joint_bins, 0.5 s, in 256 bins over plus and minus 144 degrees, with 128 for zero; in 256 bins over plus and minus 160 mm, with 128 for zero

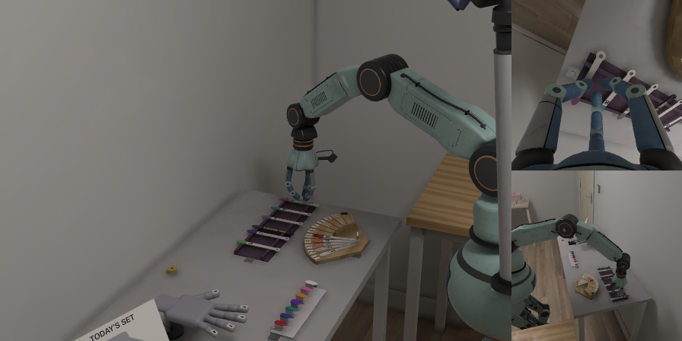R joints 23 58 62 6 56 -118, 577 -242 829, -1 5 -100, -3 100 5, 14, tips 0 -15 147, 13 7 147, -13 7 147. Torso joints 282. Base. Camera -230 1511 1753, 44 -80 -40, -88 -47 -3

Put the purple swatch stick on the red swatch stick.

128 130 125 128 129 128 25 128 128 128 128 128 128 128 128 128 128 128 128 128
